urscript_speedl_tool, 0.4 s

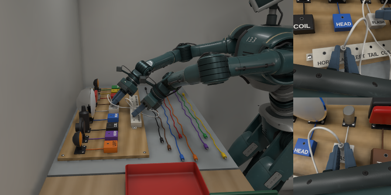R -153 439 1303, -66 70 -28, -41 -1 91, 11. L -46 441 1175, -69 70 19, 26 0 96, 11. Base. Camera 494, 0 30 95, 100 0 0

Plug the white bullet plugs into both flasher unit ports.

speedl(in_tool([0.025, 0.002, -0.027, 0.00, 0.07, 0.01]), a=5) # right
rq_move(206) # right
speedl(in_tool([0.000, 0.000, 0.000, 0.00, 0.00, 0.00]), a=5) # left
rq_move(255) # left
set_base([0.000, 0.000, 0.000])
